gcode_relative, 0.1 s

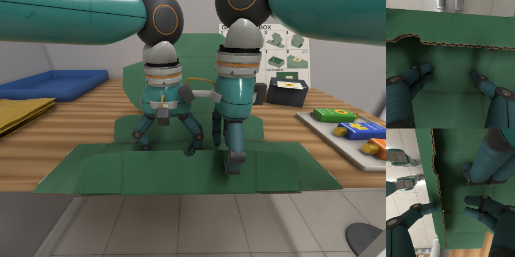R 444 -59 41, -1 1 -100, 100 0 -1, 48, tips 0 -34 129, 12 31 130, -12 31 130. L 488 47 18, 1 -1 -100, -3 100 -1, 70, tips 0 44 144, 12 -43 145, -12 -43 145. Base. Head 0 30. Camera 197 0 240, 87 0 -50, 0 -100 0

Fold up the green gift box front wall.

T1 G91 G1 X2.8 Y0.2 Z-2.5 A0.0 B0.0 C0.0 S31.6
